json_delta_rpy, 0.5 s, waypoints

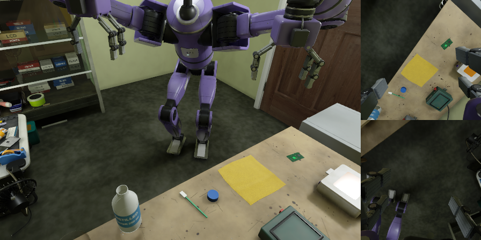R 625 -189 330, 6 0 -100, 2 -100 0, 117. L 589 344 282, 0 0 -100, -6 100 0, 127. Camera 1198 192 549, -79 -17 -59, -22 98 1

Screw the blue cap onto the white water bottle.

{"right": {"position": {"x": 107.8, "y": 66.5, "z": -105.7}, "rotation": {"roll": 0.7, "pitch": -29.3, "yaw": 11.6}, "grip": 0.72}, "left": {"position": {"x": 102.9, "y": -56.6, "z": -92.6}, "rotation": {"roll": 0.1, "pitch": 0.0, "yaw": 29.5}, "grip": 0.42}}
